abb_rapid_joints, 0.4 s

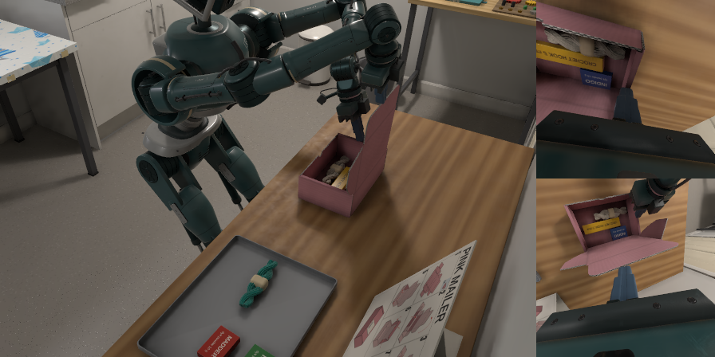R joints 111 6 -74 35 -75 106 -142, 572 -50 1128, 0 34 -94, 0 94 34, 0. L joints 113 33 -113 111 84 -69 79, 480 112 894, 35 -1 -94, 0 100 -1, 0. Torso joints 292. Base. Camera 872 -1025 1682, -41 66 -63, 85 53 0
T_ROB_R: MoveAbsJ [111.0,6.2,-73.6,35.4,-74.7,106.3,-141.8], vmax, fine, tool0;
T_ROB_R: g_MoveTo 0.0;
T_ROB_L: MoveAbsJ [113.0,33.1,-113.2,111.1,84.2,-68.6,78.6], vmax, fine, tool0;
T_ROB_L: g_MoveTo 0.0;
Set_torso [292.0];
Set_base [0.0,0.0,0.0];

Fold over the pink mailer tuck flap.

T_ROB_R: MoveAbsJ [111.1,5.5,-73.8,33.7,-75.0,106.4,-142.9], vmax, fine, tool0;
T_ROB_L: MoveAbsJ [112.0,33.0,-113.9,110.7,83.6,-67.9,78.5], vmax, fine, tool0;
